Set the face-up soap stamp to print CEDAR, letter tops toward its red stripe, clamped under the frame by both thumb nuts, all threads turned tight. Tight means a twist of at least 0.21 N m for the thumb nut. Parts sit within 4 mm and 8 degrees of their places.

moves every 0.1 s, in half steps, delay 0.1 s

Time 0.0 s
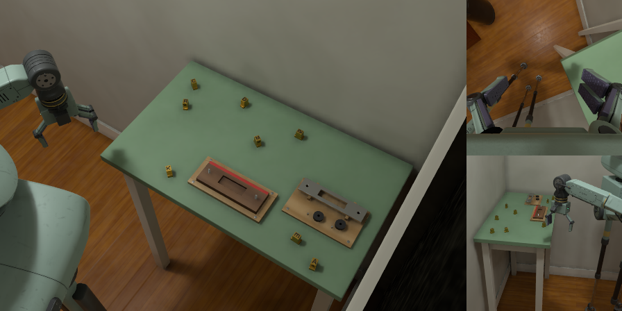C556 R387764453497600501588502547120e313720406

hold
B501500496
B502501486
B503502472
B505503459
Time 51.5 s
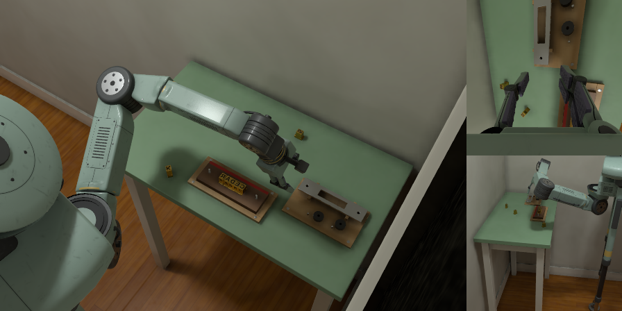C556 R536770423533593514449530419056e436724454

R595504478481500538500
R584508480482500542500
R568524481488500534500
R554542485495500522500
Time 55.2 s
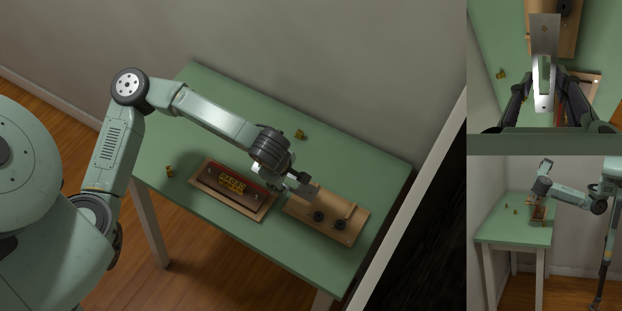C556 R520773424518595526447532421041e430725456

R394502515457498529500e418524516
R404510516464500525500e428530513
R419520513479500516500e434530508
R450524508491500508500
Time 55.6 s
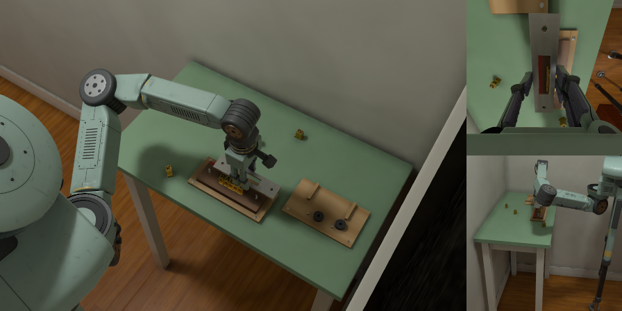C556 R500774427504600504445505417041e416730458

R481524503
R496518500
R500508500
hold
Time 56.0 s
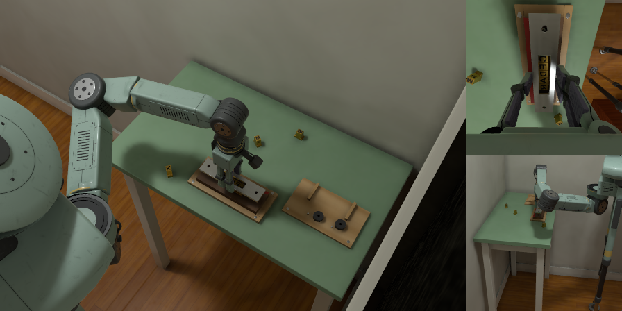C556 R493779428500600500445500416041e410733459

R500500500
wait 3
R501500502
R502502503
R502504503
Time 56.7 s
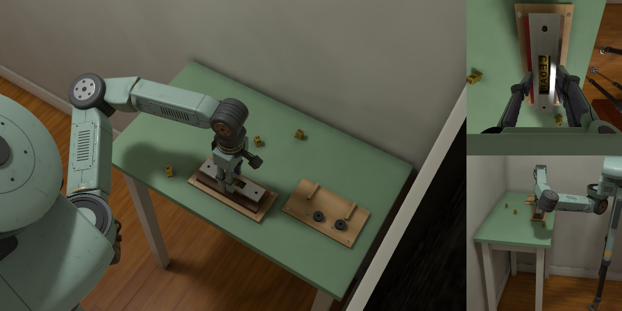C556 R494779429500600500445500416041e410734459

R503506501
R502508499
R499510498
R500510500
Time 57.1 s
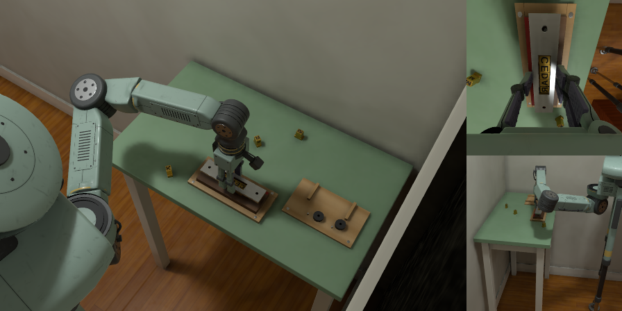C556 R494781429500600500445500416041e410735459

R500510500
R500512500
R500512500
R500510500
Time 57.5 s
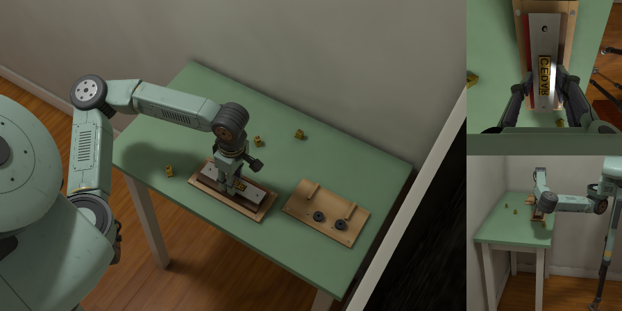C556 R494784429500600500445500416041e410735459

R500508500
R500508500
R500506500
R500504500
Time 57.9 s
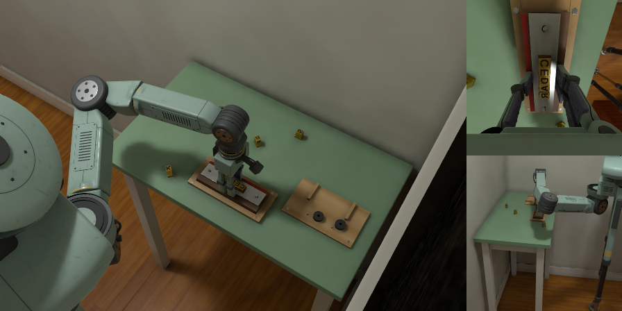C556 R494786429500600500445500416041e410736460

hold
hold
R500500500
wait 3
R500500500500500500511
hold
hold
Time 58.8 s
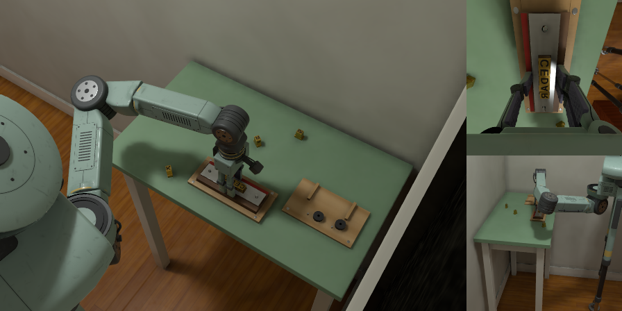C556 R494786429500600500445500416044e410736460

hold
R500492500
R500468500
R510446496505494492488
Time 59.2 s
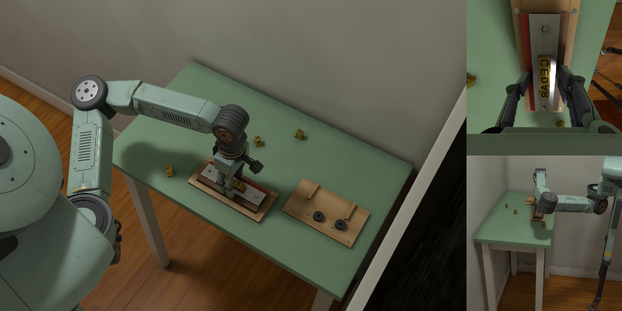C556 R494782429500600500445500416052e410735459

R535434488515478474500
R559442477519464459500
R582466469514456451500
R595490464503452453500
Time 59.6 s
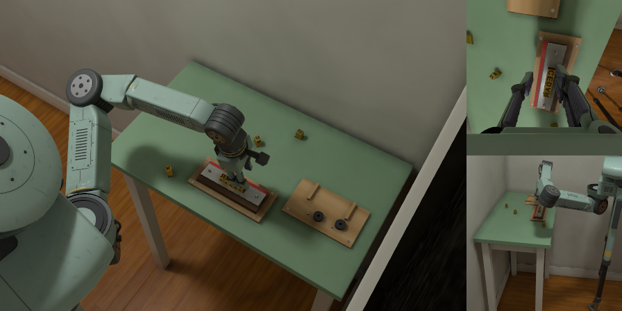C556 R503771425521597513465520408040e410728457

R602498459488446465500
R603500457476444480500e593492493
R602502455470444490500e607498487
R598504457468446506500
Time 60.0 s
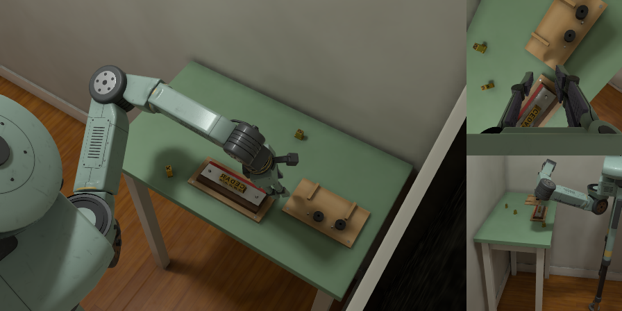C556 R526770416535592515509513401040e425723456

R593504460468450532500
R587514462471456544500
R567538467481468538500
R544552477491480527500
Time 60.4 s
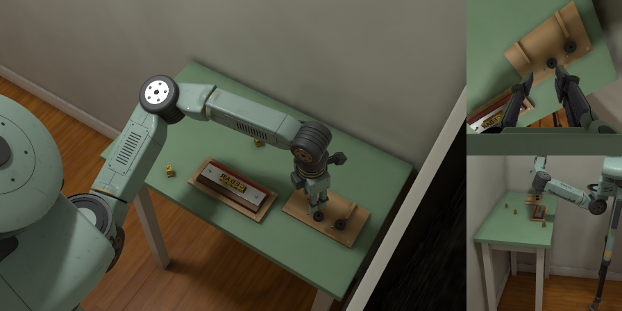C556 R547774407505600501545499411040e462724443

R522544491496492512500
R508530497
R500516500
R498508501
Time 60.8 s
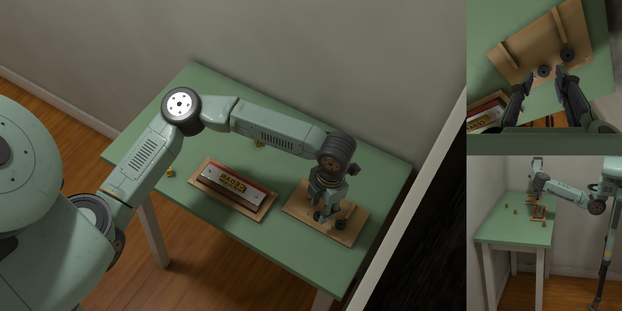C556 R550781405500600500548500412040e467727441

hold
hold
hold
R500518500502506499496
R500534500502510499492
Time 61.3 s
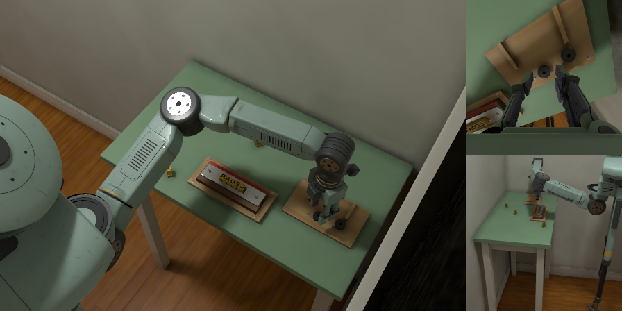C556 R550782405500600500548500412040e467728441

R500532500
R500524500500502500500
hold
R500504500
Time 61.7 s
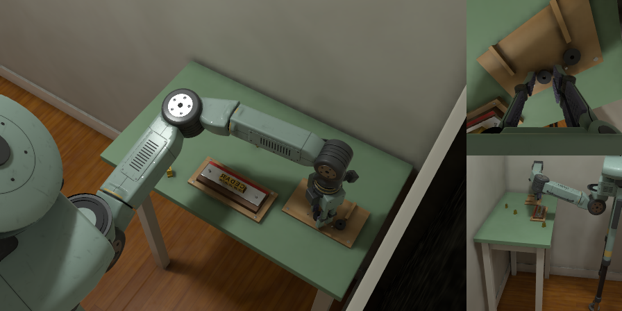C556 R550789405500600500544500410032e467731442

hold
R500500500500500500490
hold
hold
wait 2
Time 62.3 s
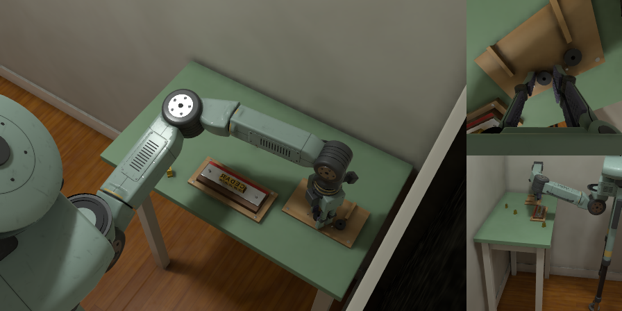C556 R550789405500600500544500410032e467731442

hold
R500500500500500500493
hold
hold
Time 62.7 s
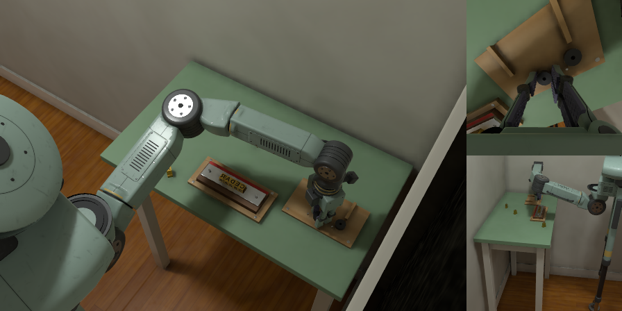C556 R550789405500600500544500410026e467731442

hold
R500474500
R496448500500494500500
R475438506500464500500
R455448512500432500500
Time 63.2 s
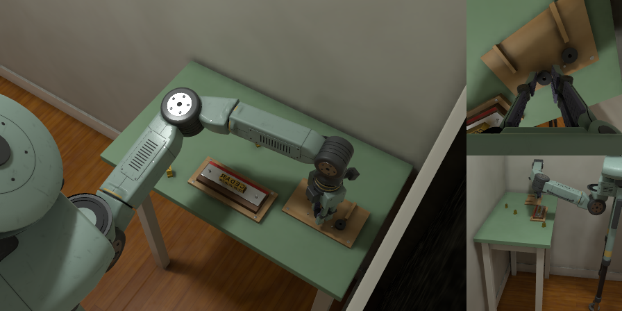C556 R549781406501600500549500413026e464726442

R443468515500412500500e447472521
R437490516498400501500e448498530
R435500517498398501500e444496528
R437502516499400503500e448504526
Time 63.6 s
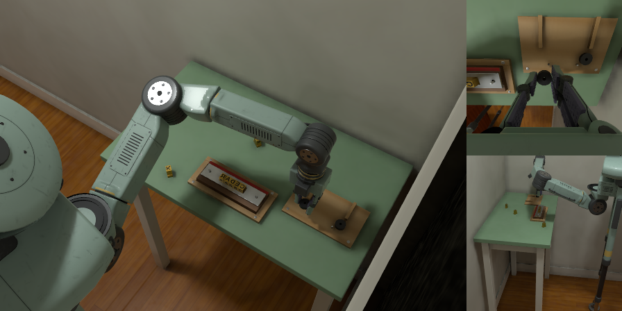C556 R538776408501600501589499455026e455722446

R434500516499400503500e446502522
R431502518498400501500e434486518
R426502518498418501500e426476514
R427506515499440503500e432496517
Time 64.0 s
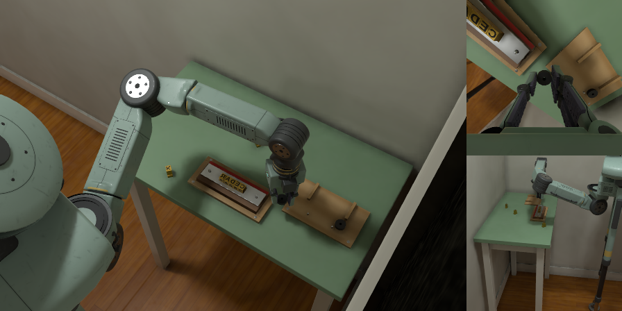C556 R521776412500600501593499536026e437719452

R451514512499468503500e457520518
R475518506e482530516
R492514503500500500500e496520509
R497508502
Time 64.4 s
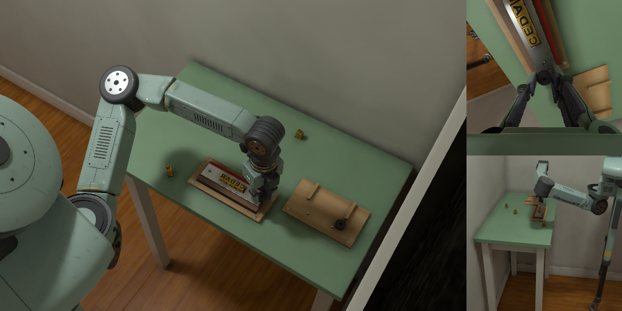C556 R512779414500600500584500554026e431724455

hold
hold
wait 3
R498500501
R496500505
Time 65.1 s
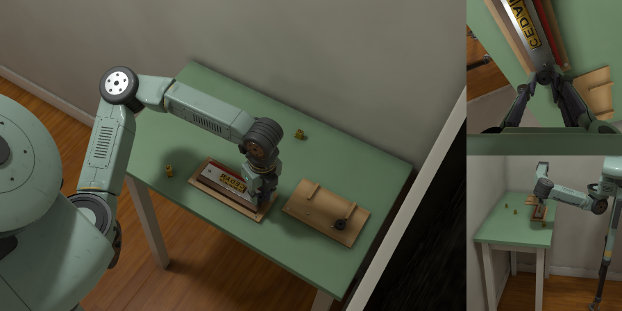C556 R511779415500600500584500554026e431724455

R494500509
R495500510
R495502510
R495502510
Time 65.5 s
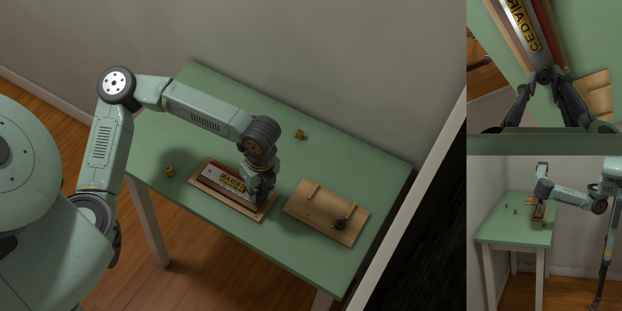C556 R510779417500600500584500554026e429724456

R494502509
R495502508
R498504504
R499506503
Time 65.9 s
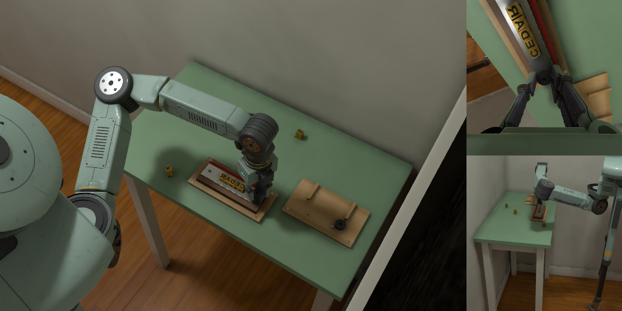C556 R509780418500600500584500554026e427725456

R500508500
R500508500
R500508500
R500510500
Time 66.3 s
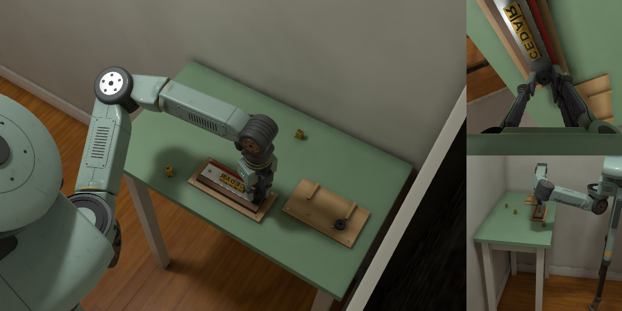C556 R509781418500600500584500554026e427725456

R500508500
R500500500
hold
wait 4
R500500500500546500500
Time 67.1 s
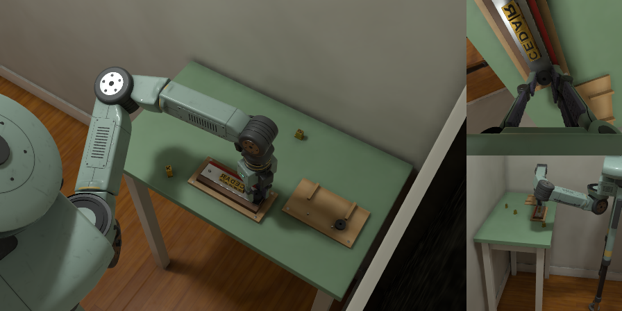C556 R509782419500600500584500554026e427726456

R500500500500592500500
R500500500500606500500
R500500500500606500500e510536508
R500500500500606500500
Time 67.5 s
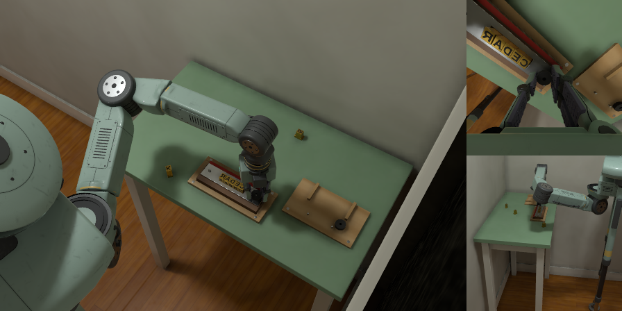C556 R509782419500600500600500501026e428730458

R500500500500608500500
R499500498500608500500e501506502
R500500500500610500500
R500500500500608500500e501508502
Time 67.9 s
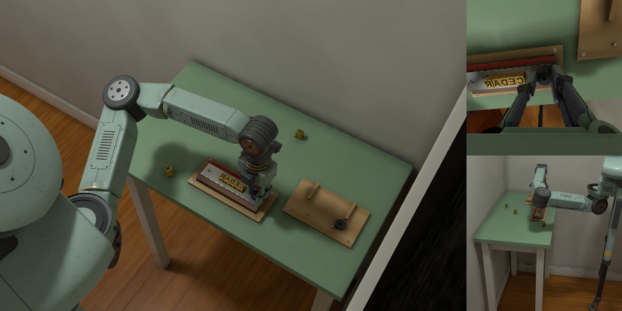C556 R509782418500600500569500428026e429736459

R498500501500608500500e496490498
R498500501500610500500
R498500501500610500500e501510502
R500500500500610500500e497494499
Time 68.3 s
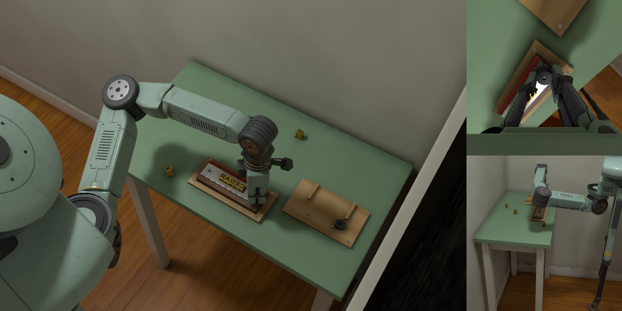C556 R509782418500600500494500400025e429736459

R500500500500608500500
R500500500500606500500e498500501
R500500500500610500500e497494499
R500500500500610500500
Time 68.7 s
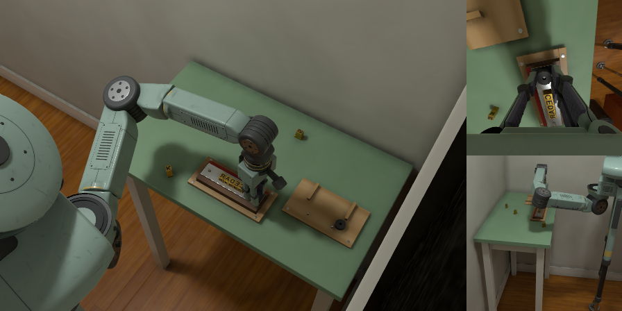C556 R509783418500600500422500437025e429736459

R500500500500610500500e501506502
R500500500500608500500e497492499
R500500500500608500500
R500500500500610500500e497494499
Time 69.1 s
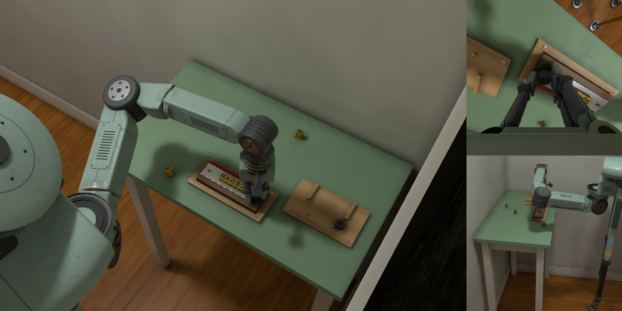C556 R509783418500600500401500515025e430736459

R500500500500608500500e497492499
R500500500500608500500e501506502
R500500500500608500500e499492498
R500500500500610500500
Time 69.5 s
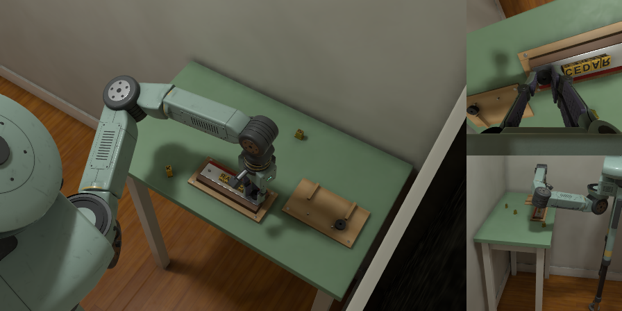C556 R509783418500600500444500583025e430737459

R500500500500600500510
R500500500500564500506
R500502500500522500500
hold
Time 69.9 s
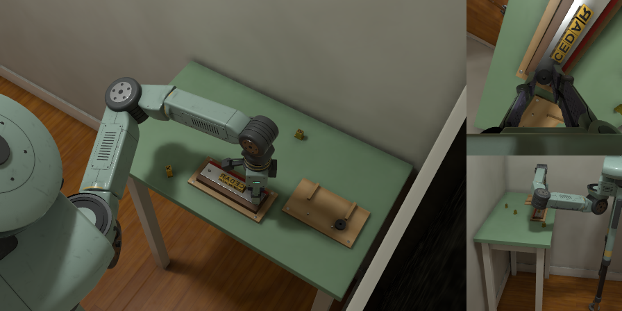C556 R509783418500600500509500600031e430739459

R500500500500492500500
R500500500500454500500
R500500500500412500500
R500498500500394500500
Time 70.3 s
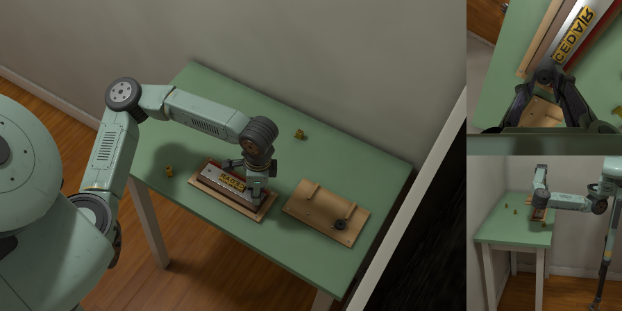C556 R509783418500600500487500599031e430736459

R500498500500390500500e489462493
R500500500500390500500
R500500500499388498500
R500500500499390498500
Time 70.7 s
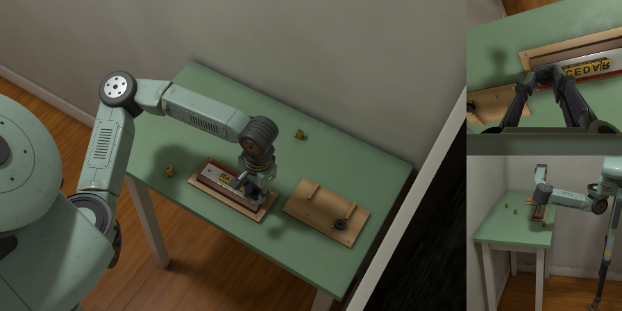C556 R509783418500600500417500556031e428728457

R500500500500390500500
R500498500500388500500e498488497
R500498500500390500500
R500500500499390498500e498504501
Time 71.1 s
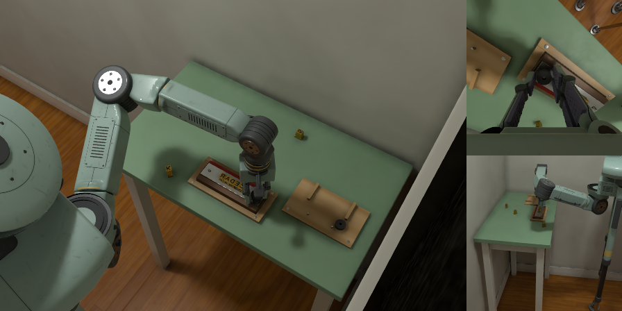C556 R509783418500600500401500487031e427724456

R500500500500392500500e498504501
R500500500500392500500e502510503
R500500500500390500500
R500500500500392500500e500498500
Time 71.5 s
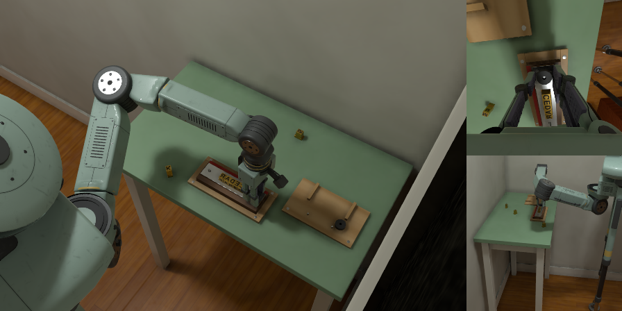C556 R509782418500600500444500417031e427725456

R500500500500390500500e500502500
R500500500500390500500e501506502
R500500500500390500500e501504502
R500500500500390500500e499494498
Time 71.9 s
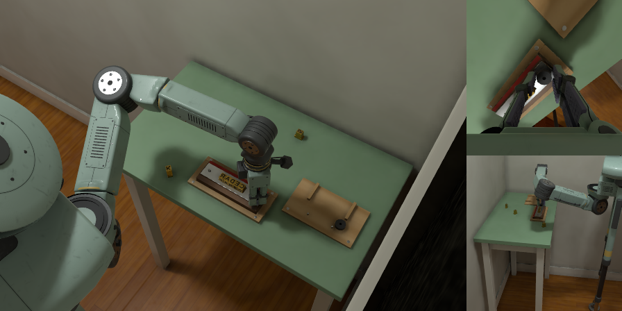C556 R509783418500600500524500403031e427724456

R500500500500390500500e500500500
R500498500500390500500
R500500500500390500500e503502501
R500500500500392500500e501504502
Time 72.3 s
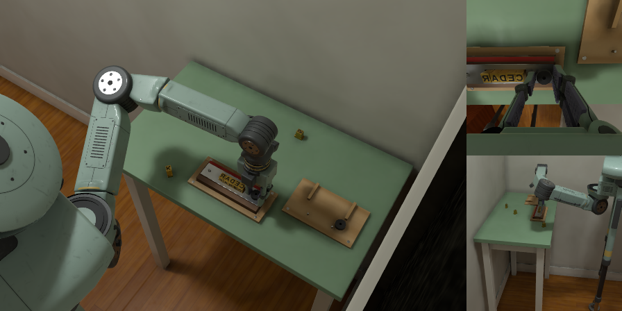C556 R509782418500600501593500462031e427724456

R500500500500390500500e502510503
R500500500500390500500e500500500
R500500500500398500500
R500500500500438500500
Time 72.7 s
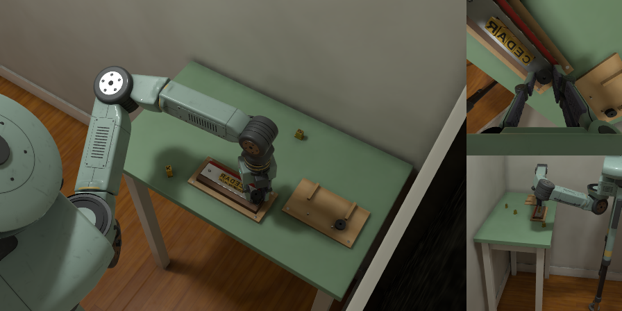C556 R509783418500600500590500543031e427722455

R500500500500480500500
hold
hold
R500498500500500500490
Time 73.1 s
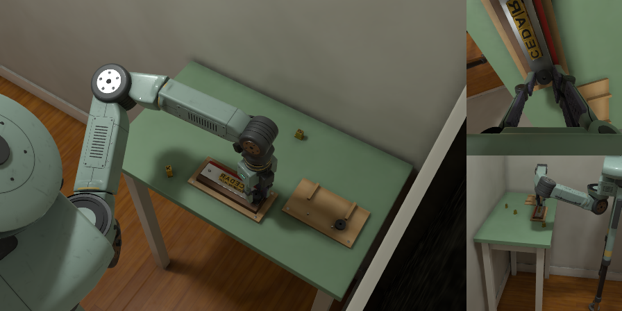C556 R509783418500600501581500559031e427721455

hold
R500500500
hold
hold
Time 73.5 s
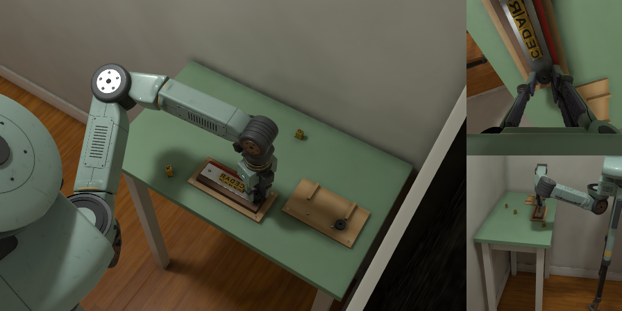C556 R509782418500600501581500559026e427721455

hold
R500502500500508500494
R500502500500546500500
R500502500500588500500e506538513
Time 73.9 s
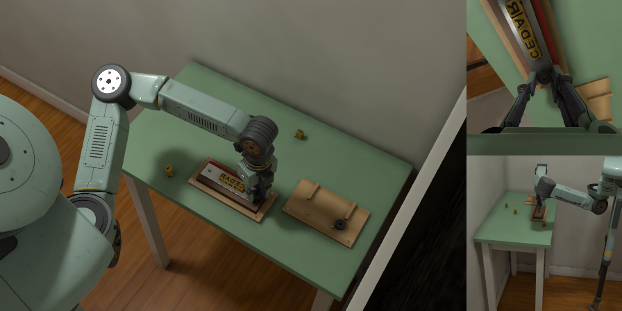C556 R509782418500600501589500546025e427722455

R500502500500606500500
R500502500500608500500
R500502500500608500500
R500502500500610500500
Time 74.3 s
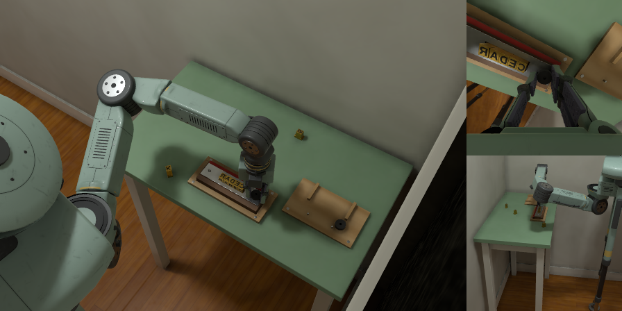C556 R509782418500600501597500476025e428729457

R502502499500610500500e506540510
R502502499498610501500
R500502500498610501500e498502501
R500502500500610500500
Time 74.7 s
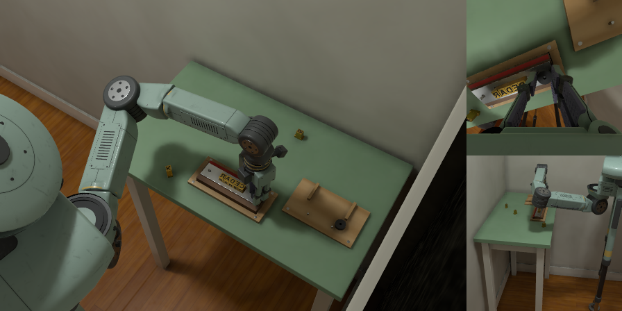C556 R509782419500600500539500408025e429735459

R500502500500610500500e499510503
R500502500500610500500e500500500
R500502500500610500500
R500502500500612500500e497496499
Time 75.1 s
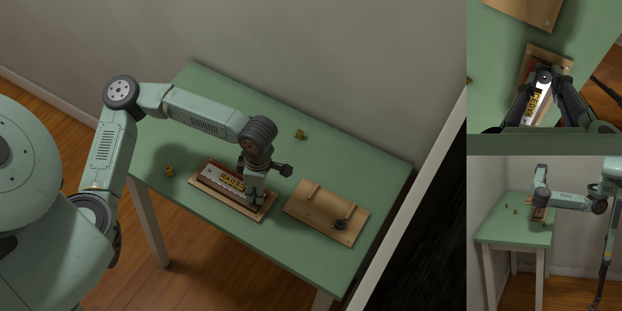C556 R509782419500600500467500406025e429736459

R500502500500610500500e499494498
R500502500500610500500
R500502500500608500500e497494499
R500502500500610500500
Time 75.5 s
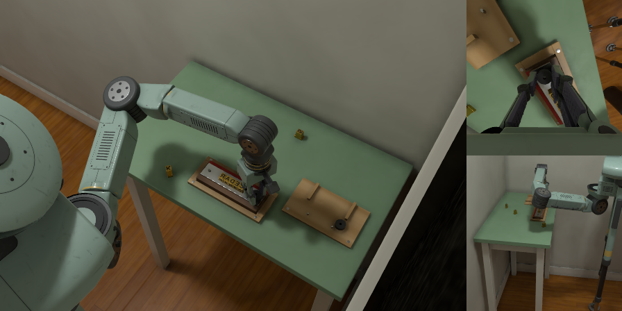C556 R509782418500600500404500472025e429736459

R500502500500608500500e503506501
R500502500500608500500e499492498
R500502500500608500500
R500502500500610500500e500498500
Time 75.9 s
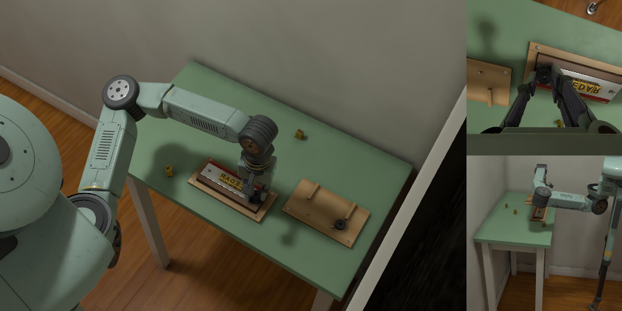C556 R509782418500600499415500553025e430737459

R498502501500608500500e501492497
R498502501500612500500
R498502501500608500500
R500502500500602500510
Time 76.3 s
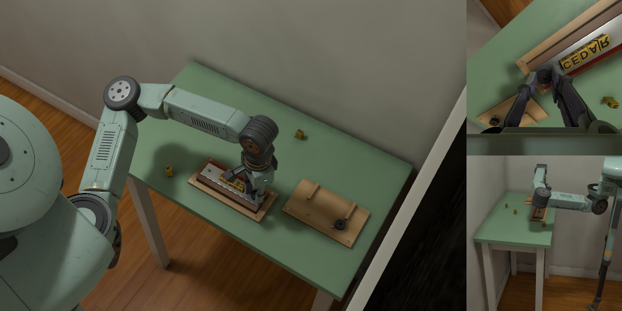C556 R509783418500600499481500598025e430738459

R500502500500564500506
hold
hold
R500498500500492500500
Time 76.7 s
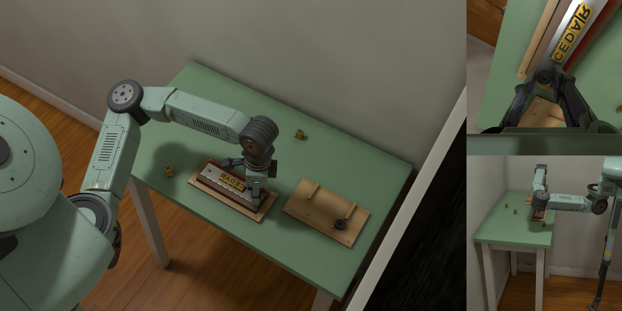C556 R509783418499600500509500600032e431741460

R500500500500454500500
R501500502500412500500
R498500501500392500500
R500500500500392500500
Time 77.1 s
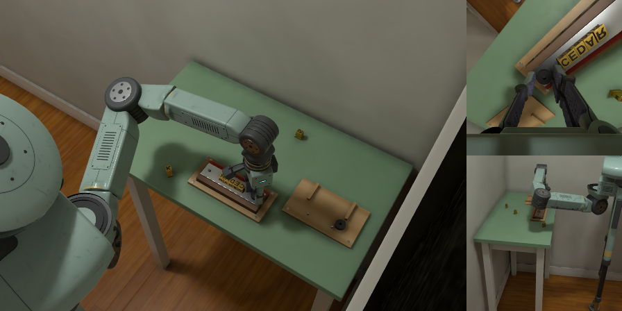C556 R509783418500600499455500589031e430737459

R500498500500390500500
R500498500500390500500e489458490
R500500500500392500500
R500500500500392500500
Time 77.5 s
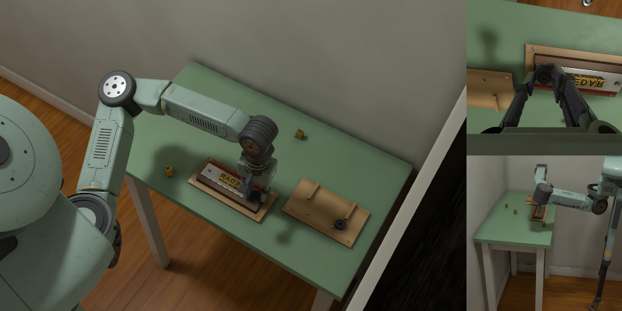C556 R509783418500600500404500527031e428728457

R500500500500388500500
R500500500500392500500e496490498
R500500500500392500500e498500501
R500500500499392498500e499508503
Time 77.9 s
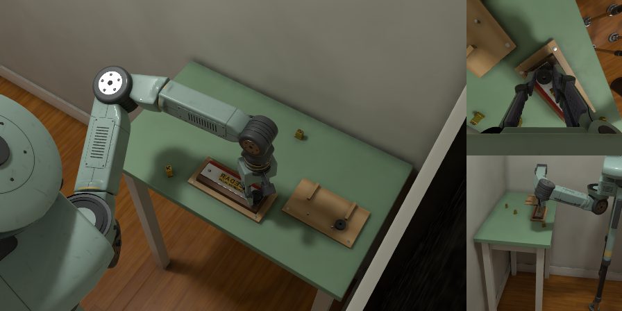C556 R509783418500600500411500455031e427724456

R500498500500392500500e500500500
R500500500500390500500e500500500
R500500500500390500500e500500500
R500500500500390500500e501504502
